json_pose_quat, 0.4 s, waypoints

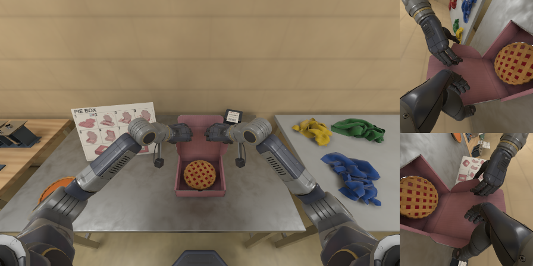R 554 -84 228, 54 -13 -83, 24 97 0, 77, tips 16 -8 122, 21 84 125, 4 84 125, -12 84 122, -26 95 107. L 554 86 227, 55 13 -83, -24 97 0, 39, tips 14 -15 124, 21 -69 126, 4 -69 126, -12 -69 122, -28 -72 109. Base. Head 0 45. Camera 115 0 713, 71 0 -71, 0 -100 0
{"right": {"position": [0.554, -0.084, 0.228], "rotation": [0.289, 0.115, 0.950, -0.035], "gripper": 0.077, "thumb": [0.016, -0.008, 0.122], "index": [0.021, 0.084, 0.125], "middle": [0.004, 0.084, 0.125], "ring": [-0.012, 0.084, 0.122], "little": [-0.026, 0.095, 0.107]}, "left": {"position": [0.554, 0.086, 0.227], "rotation": [0.291, -0.114, 0.949, 0.034], "gripper": 0.039, "thumb": [0.014, -0.015, 0.124], "index": [0.021, -0.069, 0.126], "middle": [0.004, -0.069, 0.126], "ring": [-0.012, -0.069, 0.122], "little": [-0.028, -0.072, 0.109]}, "base": [0.000, 0.000, 0.000], "head": [0.000, 0.785]}

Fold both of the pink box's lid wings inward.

{"right": {"rotation": [0.288, 0.116, 0.950, -0.035], "gripper": 0.030, "thumb": [0.016, 0.021, 0.123], "index": [0.021, 0.075, 0.124], "middle": [0.004, 0.079, 0.124], "ring": [-0.012, 0.081, 0.122], "little": [-0.027, 0.082, 0.109]}, "left": {"rotation": [0.291, -0.114, 0.949, 0.035], "gripper": 0.032, "thumb": [0.017, -0.021, 0.125], "little": [-0.027, -0.072, 0.109]}}
